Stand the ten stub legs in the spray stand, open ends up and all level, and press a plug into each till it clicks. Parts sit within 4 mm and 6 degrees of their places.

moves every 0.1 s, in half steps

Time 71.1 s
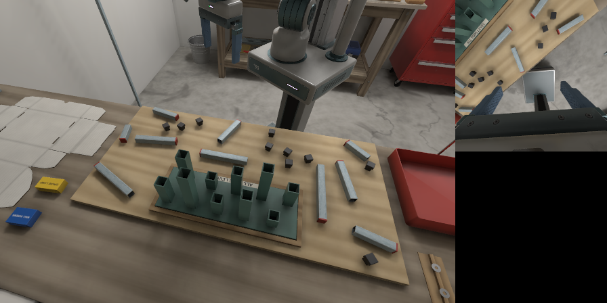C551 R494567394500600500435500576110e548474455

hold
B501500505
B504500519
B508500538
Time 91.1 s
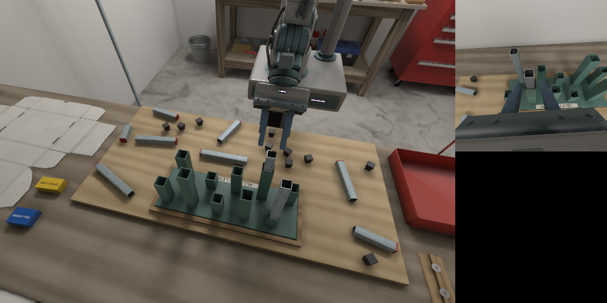C551 R523585325482562424402497521036e547475417

R479530535540466523500
R470546535550460530500
R467552536556456532500
R466552535557454535500
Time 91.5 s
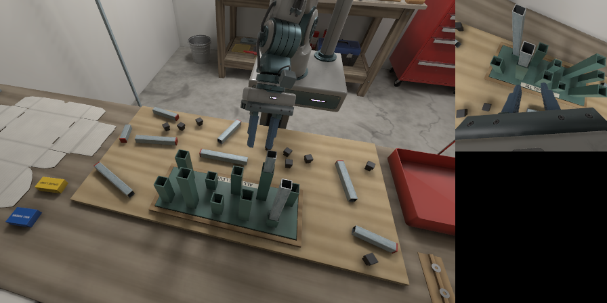C551 R517594333485584448405473483036e542476417

R461550536557452535500
R467552536560452534500
R467552538560454534500
R467554536557454535500
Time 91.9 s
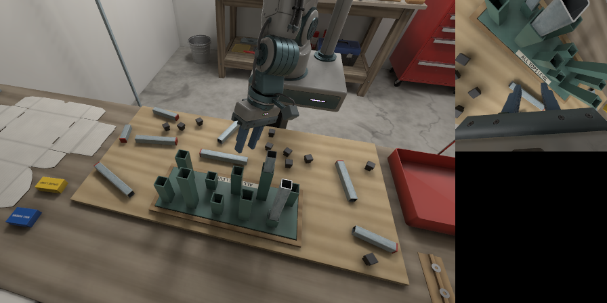C551 R509605340475595479427468440036e532481410

R466552535557452535500
R466550535557452535500
R465550537557454535500
R468548534553458533500
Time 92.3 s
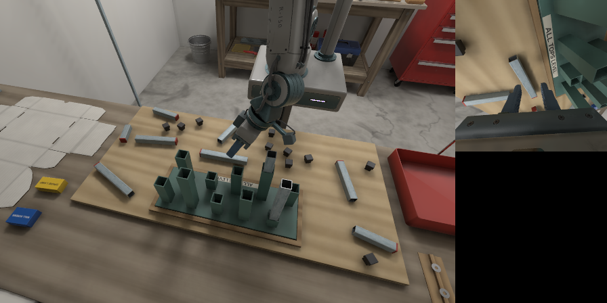C551 R502616348454589505460484410036e530489395

R473542528547462528500
R481528518533474520500
R489514511517486511500
R495504507507494505500
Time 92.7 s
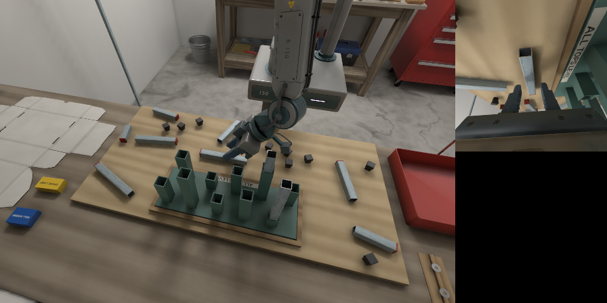C551 R498621351441580514477499403036e531496385

hold
hold
hold
R503526499500502500500
R503548499
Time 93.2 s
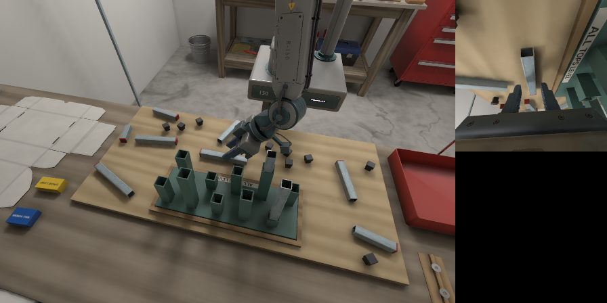C551 R498623352441580514477500403036e531498383

R501544498500502500500
R500522500498502499464
hold
hold
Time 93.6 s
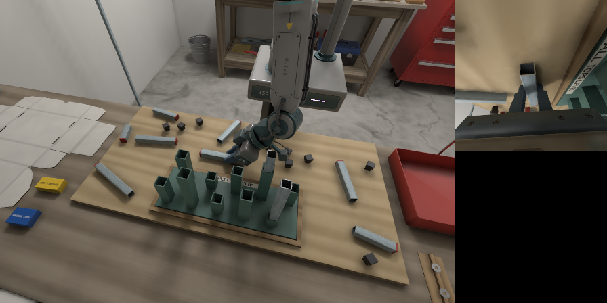C551 R498629351441580514476499403020e530502379

hold
hold
R500494496497504497500
R498482488490508494500
